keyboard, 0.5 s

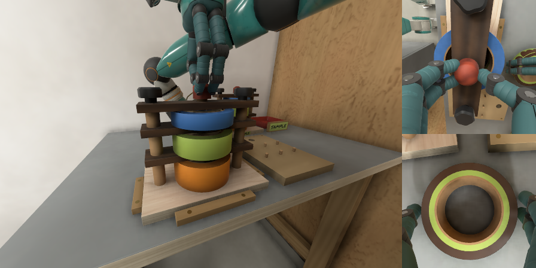R -7 158 441, 47 86 17, 35 0 -94, 124, tips 0 -71 146, 12 70 146, -12 70 146. L 1 -6 247, 2 100 -4, -34 5 94, 20, tips 0 18 143, 12 -19 146, -12 -19 146. Base. Head -25 18. Camera 1008, 0 32 95, 100 0 0

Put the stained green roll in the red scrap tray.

R> x31 thumb 0 7 2 index 0 -9 1 middle 0 -9 1 L> r1 s1 z12 thumb 0 36 16 index 0 -32 11 middle 0 -32 11
